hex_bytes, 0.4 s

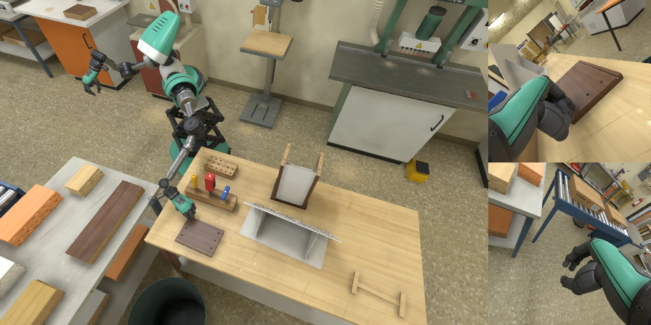R -888 984 1267, -3 100 -2, -71 -3 -71, 16, tips 15 31 125, 24 62 126, 6 62 125, -10 40 66, -21 39 59. L -245 1183 527, 26 94 -23, -73 35 59, 0, tips 21 -44 81, 16 -55 126, 6 -44 74, -10 -40 67, -22 -39 60. Base. Camera 1209, 2 80 60, 100 -3 0

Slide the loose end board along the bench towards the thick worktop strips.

800800800800800800D6480080080080080080080080080080080080080080080080795278D7F87FB800FFF8008008008008367EA8008008008008008008008008007FF804802
